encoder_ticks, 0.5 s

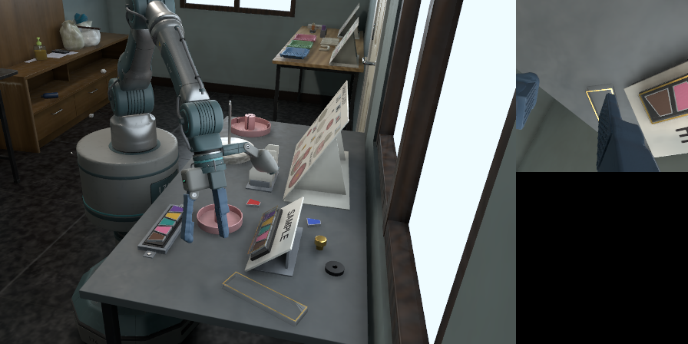R joints 32 35 90 0 30 2, 624 -376 97, 36 -22 -91, 57 82 2, 66. Torso joints 52. Base. Camera 1051 -1055 648, -40 80 -45, 88 48 5
2417,2448,3071,2053,2388,2074,66,52,0,0,2048

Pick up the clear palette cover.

2400,2639,2735,2153,2560,1789,66,52,0,0,2048
